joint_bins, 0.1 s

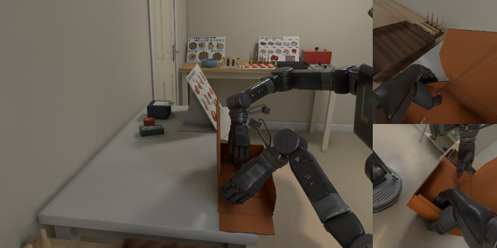R joints 85 45 -91 98 -74 58 132, 450 -118 819, 0 -7 -100, -7 100 -7, 45, tips 15 16 124, 21 76 125, 4 76 125, -12 78 121, -27 81 110. L joints 35 28 -39 125 12 -97 119, 495 116 855, 42 -56 -72, -58 -77 26, 36, tips 14 -21 124, 21 -73 126, 4 -73 125, -13 -74 122, -28 -75 109. Torso joints 233. Base. Camera 500 881 1330, 15 -93 -35, -99 -15 -1

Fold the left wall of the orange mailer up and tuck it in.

127 128 128 128 128 127 128 124 128 128 128 128 128 128 128 128 128 128 128 128 128 128 128 128 128 128 128 128 128 128 96 128 128 128 128 128 128 128 128 128 128 128 128 128 128 128 128 128 128 128
